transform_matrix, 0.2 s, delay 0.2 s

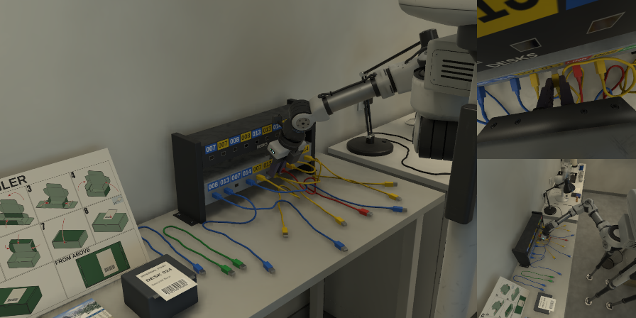R 811 -125 847, 47 0 -88, 0 -100 0, 13. Camera -183 848 1457, 71 -60 -38, -65 -76 -3
matrix: 0.883 -0.002 0.469 0.811 0.000 -1.000 -0.002 -0.125 0.469 0.002 -0.883 0.847; gripper: 0.013

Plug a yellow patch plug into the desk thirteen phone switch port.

matrix: 0.882 -0.002 0.471 0.815 0.000 -1.000 -0.003 -0.125 0.471 0.002 -0.882 0.847; gripper: 0.000
